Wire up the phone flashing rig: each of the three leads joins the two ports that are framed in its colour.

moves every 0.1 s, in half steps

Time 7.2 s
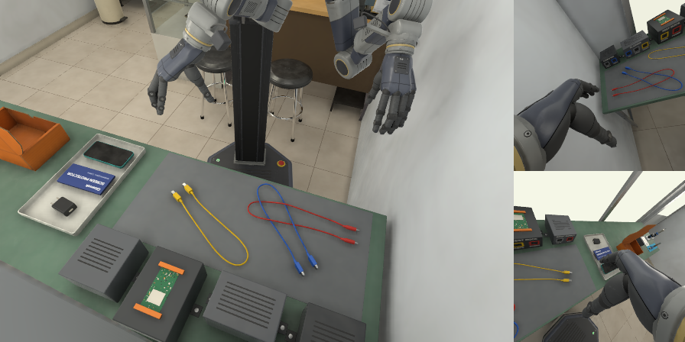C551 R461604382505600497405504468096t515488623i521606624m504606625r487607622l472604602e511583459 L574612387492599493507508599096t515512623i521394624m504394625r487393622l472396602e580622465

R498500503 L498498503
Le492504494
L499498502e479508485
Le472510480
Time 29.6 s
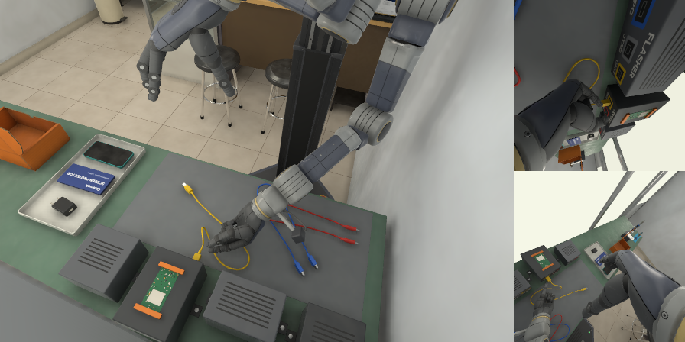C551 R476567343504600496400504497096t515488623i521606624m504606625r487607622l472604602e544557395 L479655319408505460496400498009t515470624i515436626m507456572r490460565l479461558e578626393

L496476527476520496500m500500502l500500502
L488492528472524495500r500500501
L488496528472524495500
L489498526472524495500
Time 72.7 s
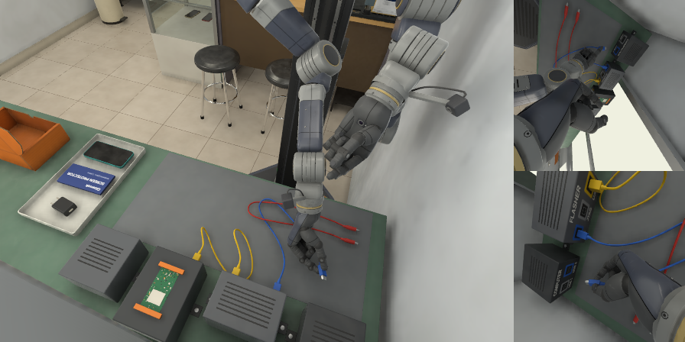C551 R541662309554537424443582500000t515536624i518555625m507545563r490543556l478542551e542601423 L535592327428507431495400495008t515470624i516436625m506456574r490459566l479460559e585627394

R503500492496516468500
R503500492496516468500
R502500494496514468500
R503500492496514468500
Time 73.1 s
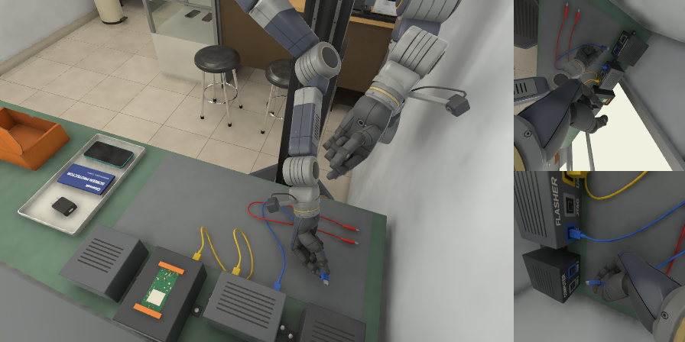C551 R542662306552522417465594503000t513536624i516555625m507545563r490543556l478542551e542601421 L535592327428507431495400495008t515470624i516436625m506456574r490459566l479460559e585627394

R503502492496516468500
R502504490496516468500
R500506486495516469500
R497510480496512475500
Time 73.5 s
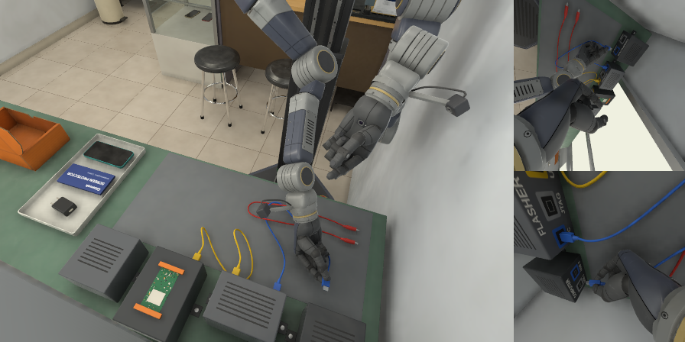C551 R542663303545508411489599503000t513536624i516555625m507545563r490543556l478542551e539603419 L535592327428507431495400495008t515470624i516436625m506456574r490459566l479460559e585627394

R493516475498506486500
R494516481499502494500
R496508492
hold
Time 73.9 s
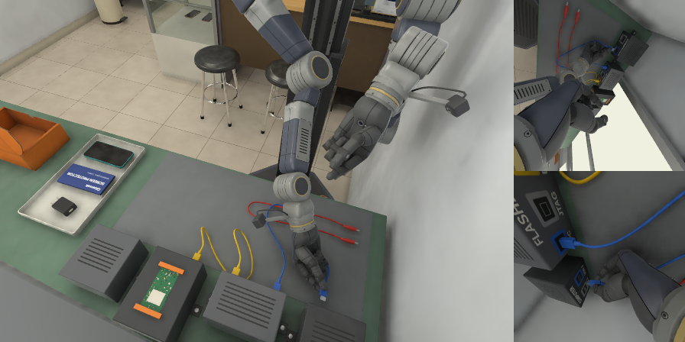C551 R541666299543505410493600502000t513536624i516555625m507545563r490543556l478542551e536604414 L535593327428507431495400495008t515470624i516436625m506456574r490459566l479460559e585627394

hold
hold
hold
R498500499505500493500
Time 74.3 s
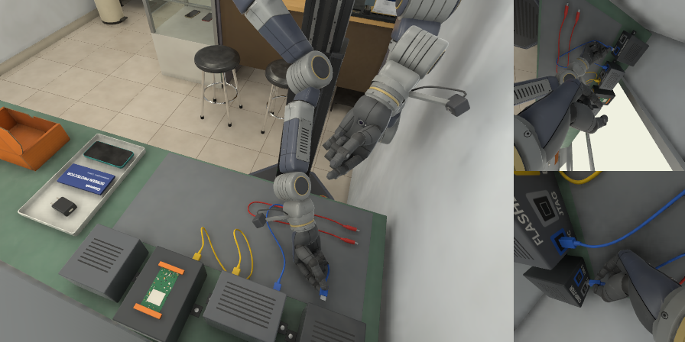C551 R541666299544505410494600503000t513536624i516555625m507545563r490543556l478542551e536604414 L535592327428507431495400495008t515470624i516436625m506456574r490459566l479460559e585627394

R498500496509502487500
R498500496510502485500
R498500496510500485500
R495500497510500485500
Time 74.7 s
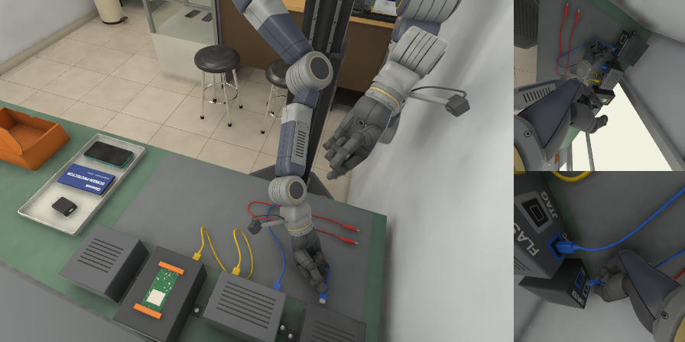C551 R540666297544508410505599511000t513536624i516555625m507545563r490543556l478542551e535601410 L535592327428507431495400495008t515470624i516436625m506456574r490459566l479460559e585627394

R496500495510502485500
R497500490508500489500
R494500488505500493500
R495500494502500497500
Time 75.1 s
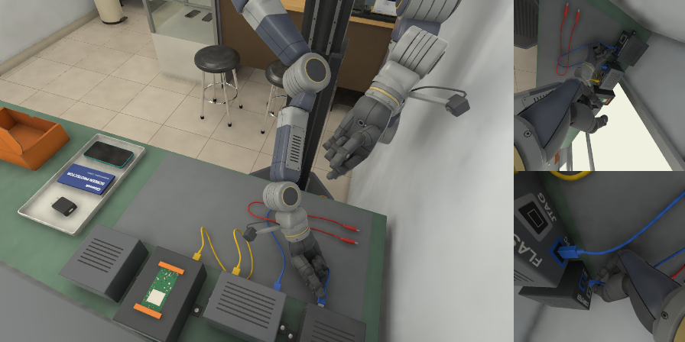C551 R540667295544509410512598516000t513536624i516555625m507545563r490543556l478542551e532600405 L535592327428507431495400495008t515470624i516436625m506456574r490459566l479460559e585627394

R498498499
hold
hold
R497498500
R495498497
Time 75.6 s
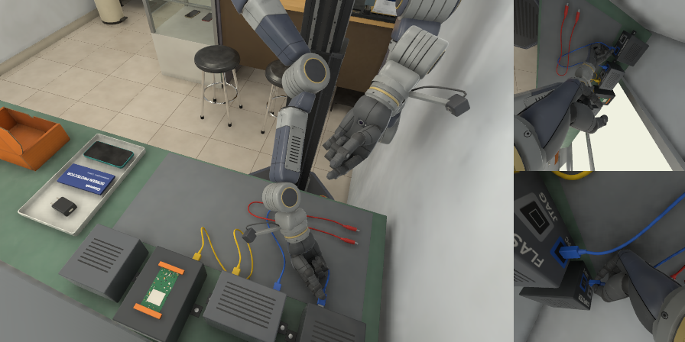C551 R539667295544509411512598516000t513536624i516555625m507545563r490543556l478542551e531599404 L535592327428507431495400495008t515470624i516436625m506456574r490459566l479460559e585627394

R496498495
R497496493
R497496493
R496494492
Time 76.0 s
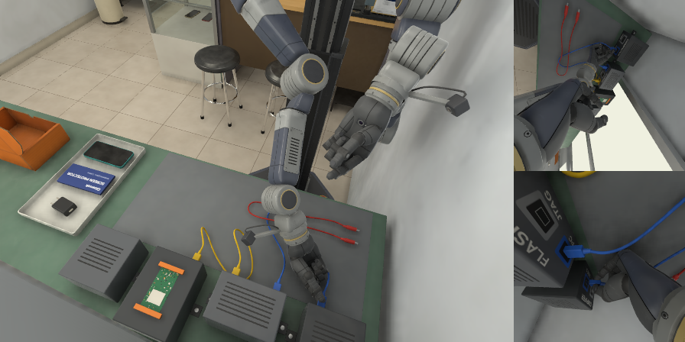C551 R539667293544509411512598516000t513536624i516555625m507545563r490543556l478542551e530599402 L535592327428507431495400495008t515470624i516436625m506456574r490459566l479460559e585627394

R494492491
R495490489
R495492489500502500500
hold
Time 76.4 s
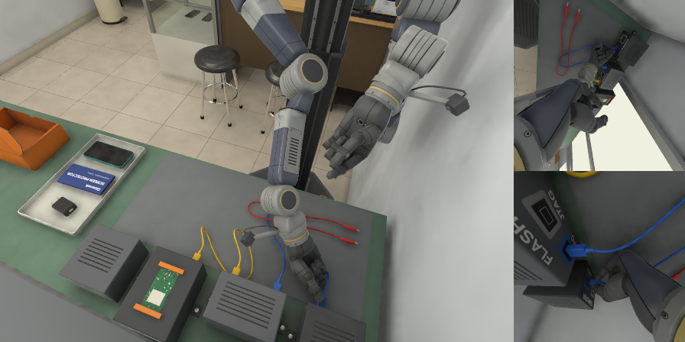C551 R539666293544510411512598517000t513537624i516556626m507545563r490543556l478542551e530599401 L535592327428507431495400495008t515470624i516436625m506456574r490459566l479460559e585627394

hold
R495494487t505522491i505476489
R493496483t505524490i505474487
Rt506525490i505473487
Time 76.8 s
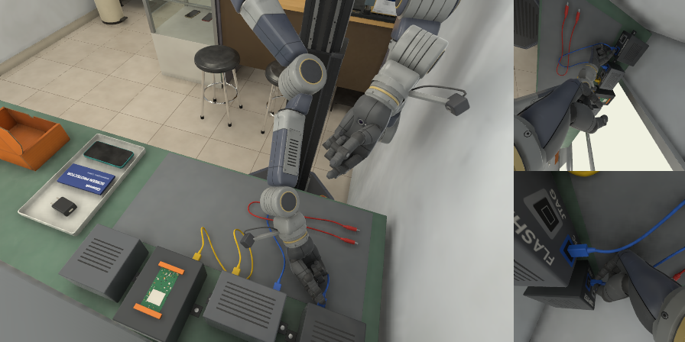C551 R539666292544510411512598518000t511538623i516556626m507545563r490543556l478542551e529598400 L535592327428507431495400495008t515470624i516436625m506456574r490459566l479460559e585627394

hold
hold
hold
R492492487
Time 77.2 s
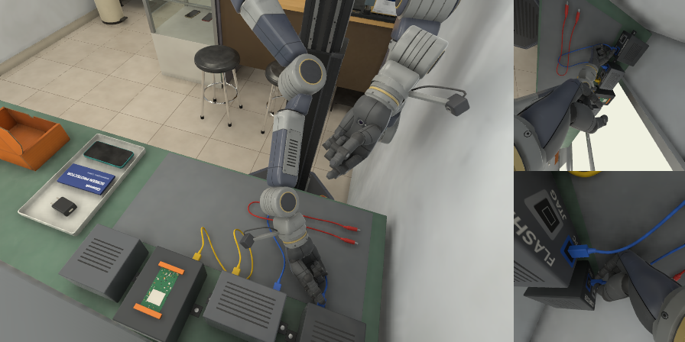C551 R539666292544510411512598518000t511539623i516557626m507545563r490543556l478542551e529598400 L535592327428507431495400495008t515470624i516436625m506456574r490459566l479460559e585627394

R491490484
R490488483
R489488480
R491488481
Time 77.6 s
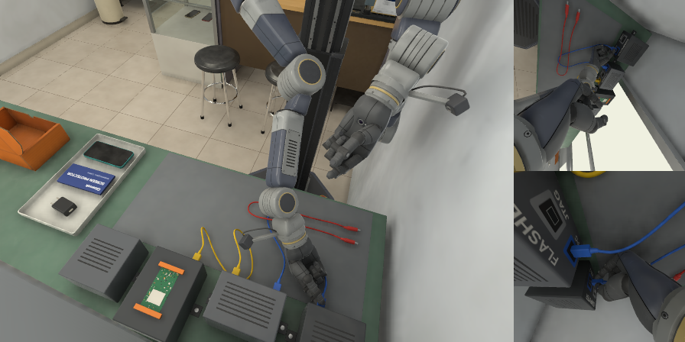C551 R538666291545511411512598518000t509541622i516558626m507545563r490543556l478542551e528598399 L535592327428507431495400495008t515470624i516436625m506456574r490459566l479460559e585627394

hold
hold
R494492491t506516493i503477490
R496494495t502506498i501492497
R496496495t499499500i499501500
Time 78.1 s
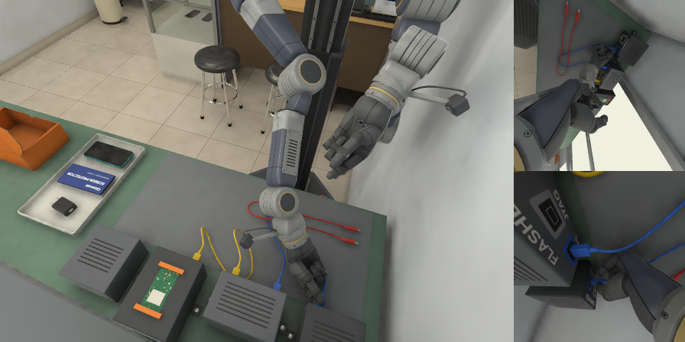C551 R538666291544510411512598518000t510542622i520559627m507545563r490543556l478542551e528598400 L535592327428507431495400495008t515470624i516436625m506456574r490459566l479460559e585627394

R497496498t499496501i497501500
R503498507t501495501i499502500
R506500516t501495500i499503499
R508502523t503494501i498503499m500499505r500499504l501498502
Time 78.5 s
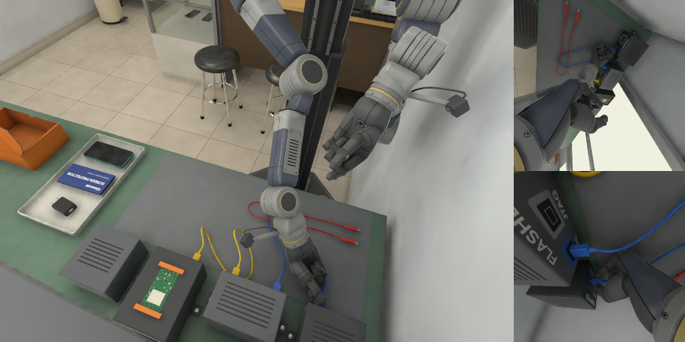C551 R538666292544510411512598517001t509537623i517562627m507545563r490543556l478542551e530599401 L535593326428507431495400495008t515470624i516436625m506456574r490459566l479460559e585627394

R508500523t504496501i499501499m500499504r500499503l501497503
R507500522t504497501m500499507r500498507l500499504
R505502518t503498501r500499504l500499503
R502502511i500499500m500501504r500499504
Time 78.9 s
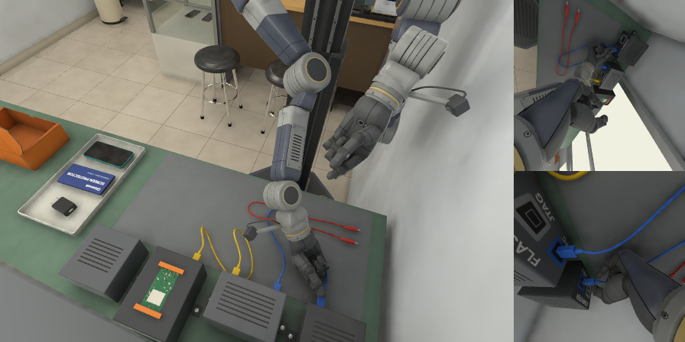C551 R540667296544510410512598517006t514533624i516563626m507543570r490540562l478540555e533600405 L535592327428507431495400495008t515470624i516436625m506456574r490459566l479460559e585627394

R501500506m500500502r500500504l501500502
Rm499500502r500500505l501500502
Rm499500502r500500505
Rm500500502r500500504l500500502
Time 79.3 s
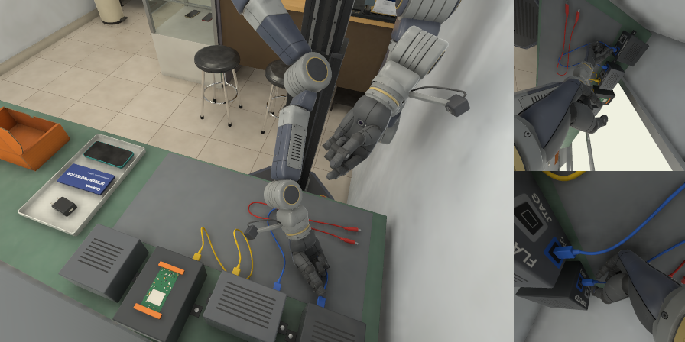C551 R540667297543510410512598517006t514532624i516563626m506544572r490540567l479539558e533600406 L535593327428507431495400495008t515470624i516436625m506456574r490459566l479460559e585627394

Rm500500502
Rt500505500i500494500r500500499
R500500503r500500498
Ri501493500r500500497
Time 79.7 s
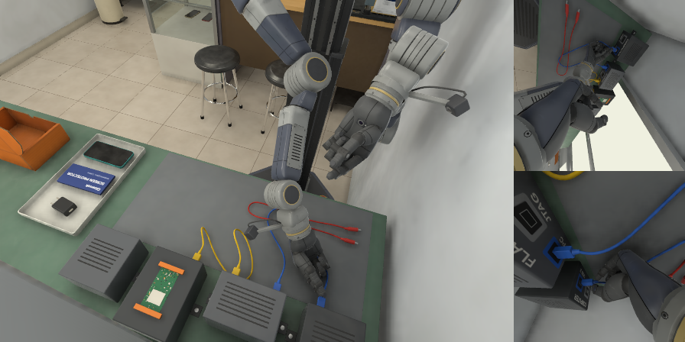C551 R541667297544510411512598517000t515536624i516558626m506544574r490540567l478539559e533600406 L535592327428507431495400495008t515470624i516436625m506456574r490459566l479460559e585627394

Rt501504500i501493499
R499498502t500504500i500498499
Rt500504500
R498498499t501504498i501493498
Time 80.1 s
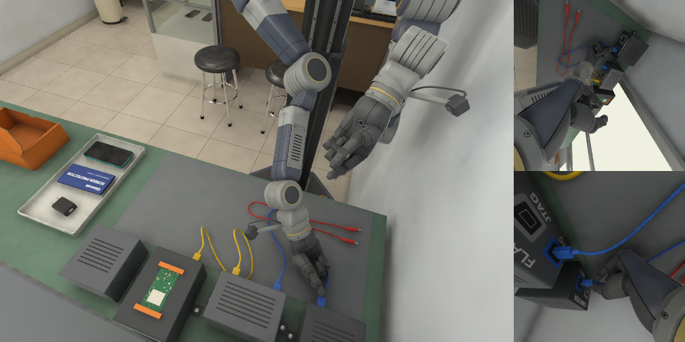C551 R541667297544510411512598517000t514538625i516557626m506544574r490540566l478539559e533600406 L535592327428507431495400495008t515470624i516436625m506456574r490459566l479460559e585627394

Rt501508497i502488497m500500497r500501498l501500498
Rt502512495i503484494r500500497
Rt502512496m500500497r500500497l501501497
Ri502486495m500500497r500500497
Rt501507498i501491497m500500497r500500497l500500498
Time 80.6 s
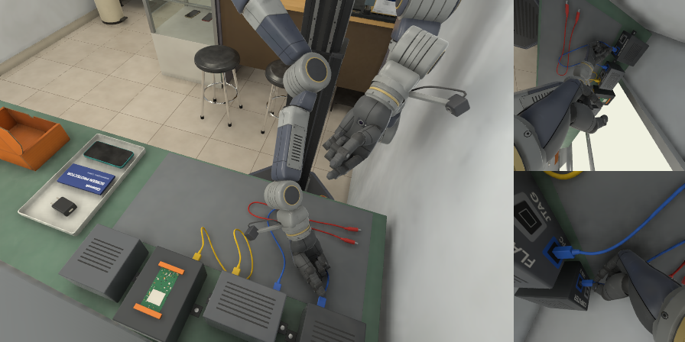C551 R541667296544510411512598517000t514538624i517553625m506544571r490540563l479540556e532600406 L535592327428507431495400495008t515470624i516436625m506456574r490459566l479460559e585627394

R496494499t501506498i501492497m500500497l500500498
R492490494r500501498
R491490491r500501500l500501500
R491492489m500500501l500500501
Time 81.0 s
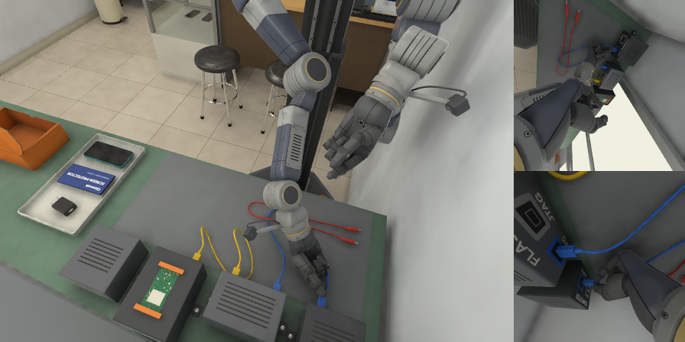C551 R540666296544510411512598517000t513539624i516554625m506544568r490541560l478540554e532600405 L535592327428507431495400495008t515470624i516436625m506456574r490459566l479460559e585627394

R490490486i501492498
R488490482
R487490481
R486490478
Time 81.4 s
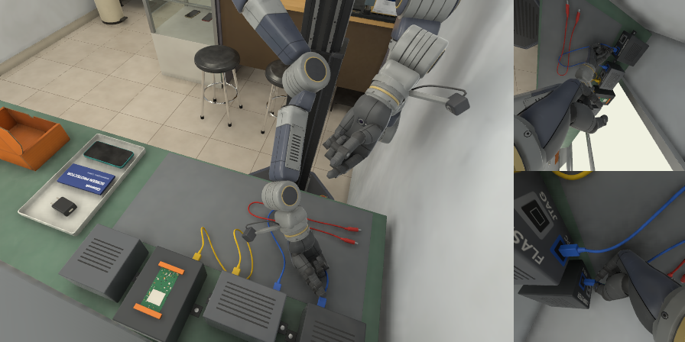C551 R540666295545510411512598518000t512539623i516556627m506544569r490541561l478540555e531599404 L535592327428507431495400495008t515470624i516436625m506456574r490459566l479460559e585627394

R488490479
Rt506507499i502486496
Rt507507499i502485495
Rt508508498i503483494m500500499
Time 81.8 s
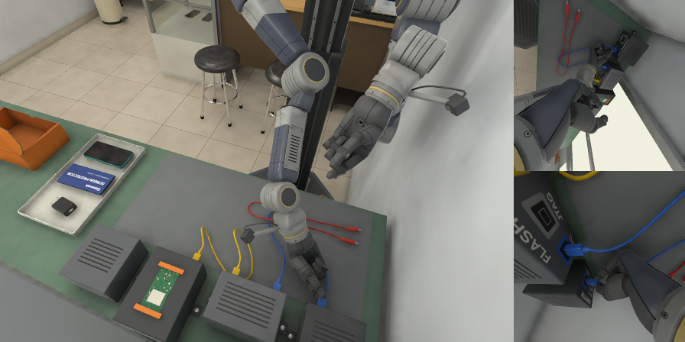C551 R539665294545510411512598517000t508541623i516558627m506544569r490541561l478540555e531599403 L535592327428507431495400495008t515470624i516436625m506456574r490459566l479460559e585627394

Rt508510497i503481493r500501499l501500499
R491496484
R487500481t508512497i504479493m500500499r500501498
R485500482t509513496i504478492m500500498l500501499
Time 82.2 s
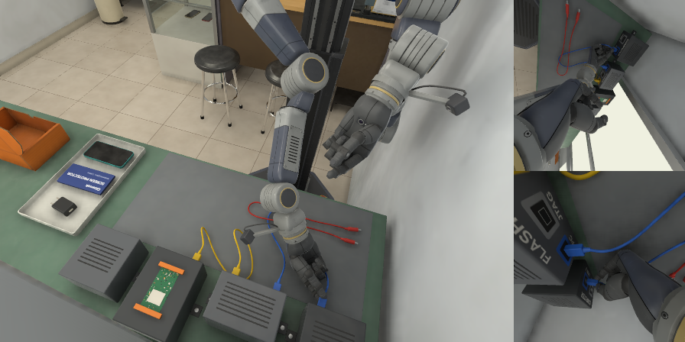C551 R539666294545510411512598517000t507542622i516558627m506544568r490542560l479540554e530599402 L535592327428507431495400495008t515470624i516436625m506456574r490459566l479460559e585627394

Rt509513496i503477491
Rt509513496i501475490m500500498r500500499l500501499
Rt509514495i500475489r500501498
Rt510515495i500474489l500500499
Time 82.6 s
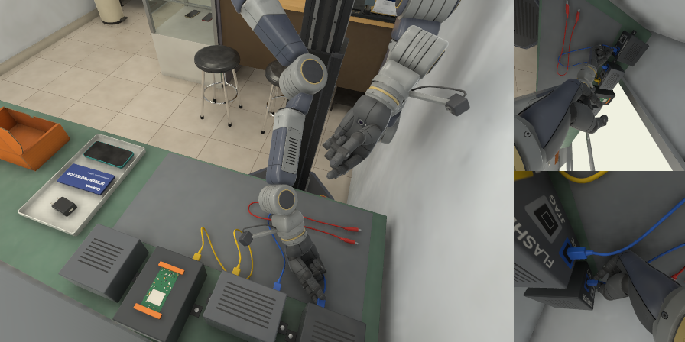C551 R538666293545510411512598517000t505543622i516557627m506544565r490542558l478541553e529599402 L535592327428507431495400495008t515470624i516436625m506456574r490459566l479460559e585627394

Rt512516494i505473488m500501499l500500499
R498494496t512512496i504477491m500501500r500499500l501500500
R502498504t511501500i502491496m500501503r499500503l501499503
R504498505t510491502i500503498m500499507r500499505l500499503
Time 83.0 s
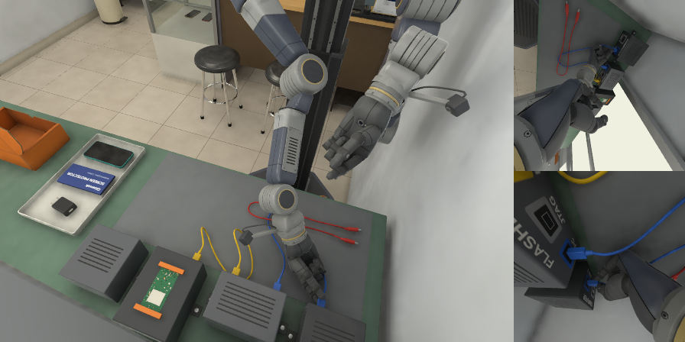C551 R538666293544510411512598517000t506541622i516556627m506545566r490542558l479541553e530599402 L535592327428507431495400495008t515470624i516436625m506456574r490459566l479460559e585627394

Rt509489503i499507499m500499505l500498506
Rt509490502i498508499m500500502
Ri499506500m500500502r500500502
Rt501499500i500502500r500500502
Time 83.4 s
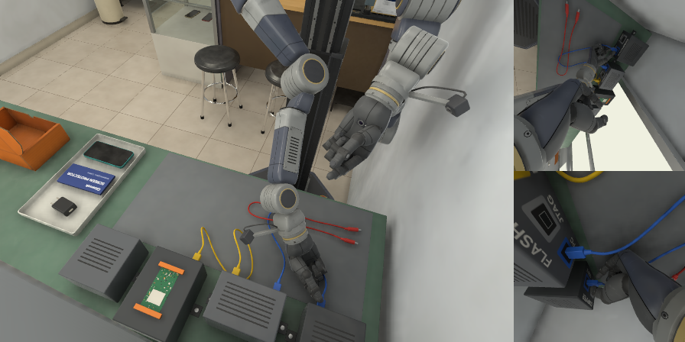C551 R538666293543510410512598517009t516530625i515563625m506544571r490541563l479539559e531599403 L535592327428507431495400495008t515470624i516436625m506456574r490459566l479460559e585627394

Rm500500502
Rt499501500m500500502r500500502
Rr500499501
R494498508r500499501e503496500
R477492523r500499501
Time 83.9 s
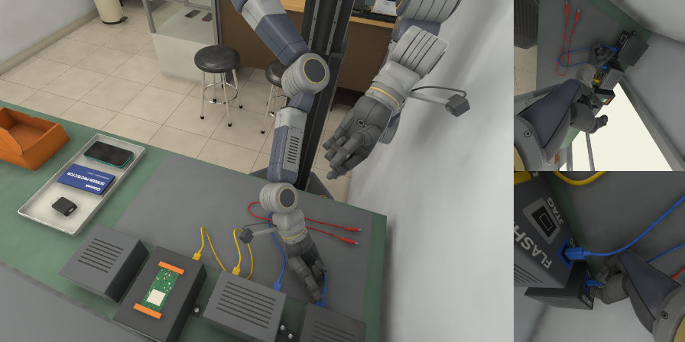C551 R537666295543510410512598517008t515530625i515564625m506544574r490541565l479539559e531599403 L535592327428507431495400495008t515470624i516436625m506456574r490459566l479460559e585627394

R468478536
R472450539499498502500
R488434535497494505500
R500446527492484511500
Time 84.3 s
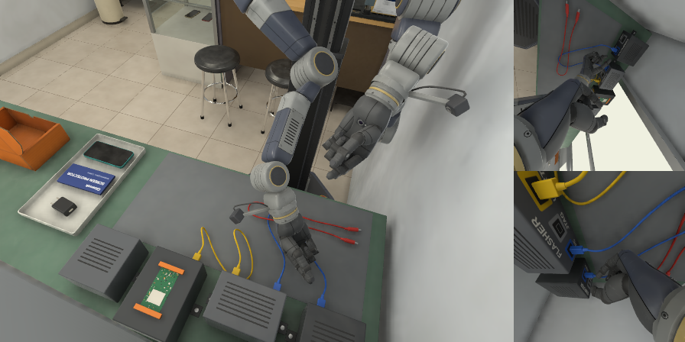C551 R533655302546510412509598515008t515530625i515564625m506544574r490540566l479539559e537599411 L535592327428507431495400495008t515470624i516436625m506456574r490459566l479460559e585627394

R509464521487478518500
R510476517486476520500
R510482517486474520500
R510486517487474518500
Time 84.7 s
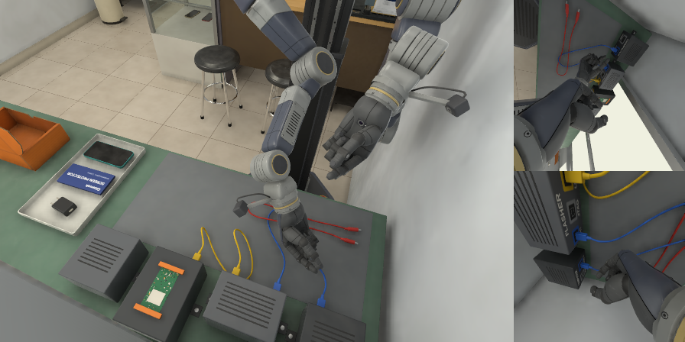C551 R535651306559509420494600507008t515530625i515564625m506544574r490540566l479539559e538602416 L535593327428507431495400495008t515470624i516436625m506456574r490459566l479460559e585627394

R511488515487476518500
R510488514486476520500
R511488515488474521500
R511488515488474521500
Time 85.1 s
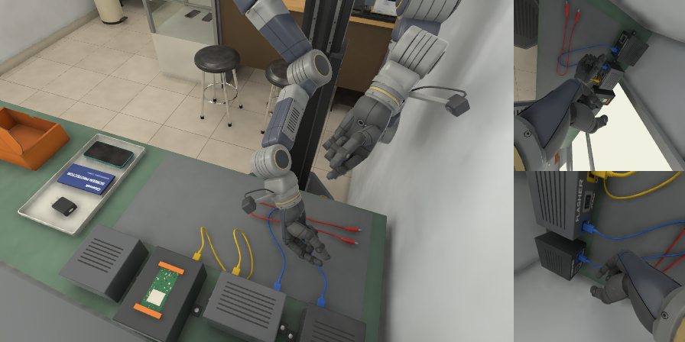C551 R539649310573513433476597493008t515530625i515564625m506544574r490540566l479539559e536605419 L535592327428507431495400495008t515470624i516436625m506456574r490459566l479460559e585627394

R510488514486476520500
R511490515487476518500
R512488514487476518500
R511488512486474520500
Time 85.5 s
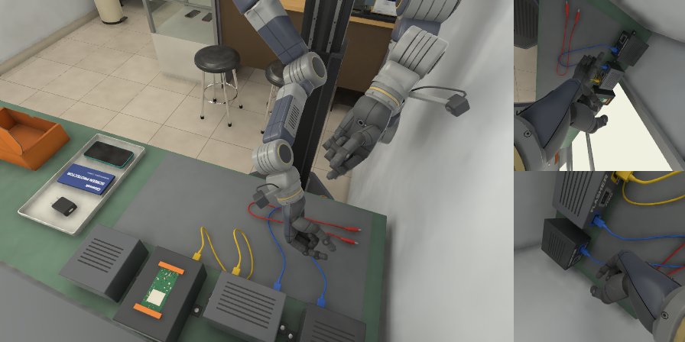C551 R542647312581518445466592480008t515530625i515564625m506544574r490540566l479539559e535608421 L535592327428507431495400495008t515470624i516436625m506456574r490459566l479460559e585627394

R511488515488474521500
R511488515488476521500
R512490514487476518500
R511490512487476518500
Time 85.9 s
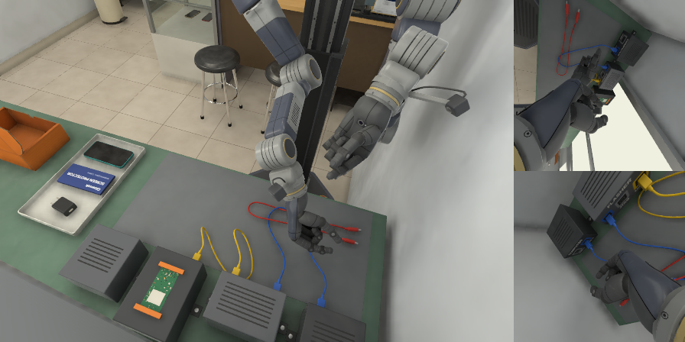C551 R545645316588527461457582463008t515530625i515564625m506544574r490540566l479539559e532611423 L535592327428507431495400495008t515470624i516436625m506456574r490459566l479460559e585627394

R509490511489480516500
R504494508494488508500
R502496504
R499498502500500500500
hold
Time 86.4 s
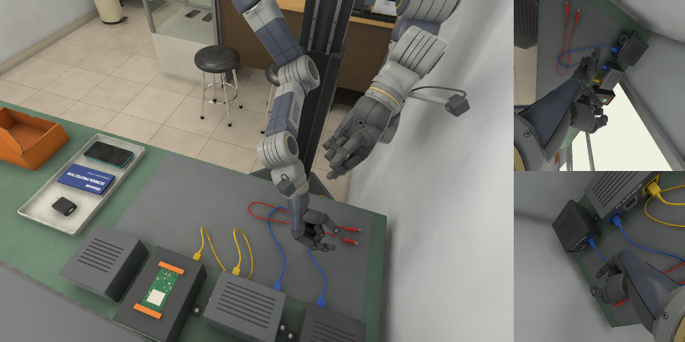C551 R546644317589531466456578456008t515530625i515564625m506544574r490540566l479539559e531612424 L535592327428507431495400495008t515470624i516436625m506456574r490459566l479460559e585627394

hold
Rt499494501i499508502
Rt499480502i499523502
Rt500466501i500534500
Rt500465497i500532496
